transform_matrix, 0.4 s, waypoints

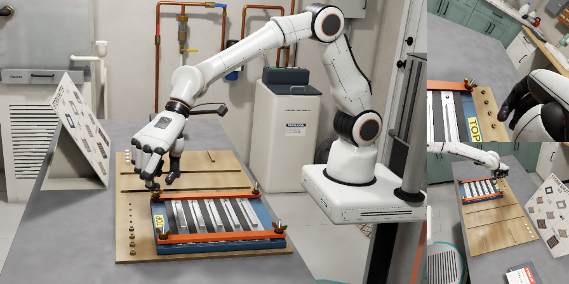R 693 226 106, 6 8 -100, 64 76 10, 22, tips 23 34 155, 24 92 157, 9 62 105, -14 57 94, -31 56 85. Base. Camera 796 1361 645, -19 -92 -34, -98 18 5
matrix: -0.765 0.641 0.059 0.693 0.644 0.761 0.076 0.226 0.004 0.096 -0.995 0.106; gripper: 0.022; thumb: 0.023 0.034 0.155; index: 0.024 0.092 0.157; middle: 0.009 0.062 0.105; ring: -0.014 0.057 0.094; little: -0.031 0.056 0.085
base: 0.000 0.000 0.000

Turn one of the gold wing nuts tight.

matrix: -0.514 0.858 0.019 0.701 0.858 0.514 0.010 0.160 -0.001 0.021 -1.000 0.092; gripper: 0.012; thumb: 0.024 0.043 0.155; index: 0.025 0.088 0.156; little: -0.030 0.056 0.085
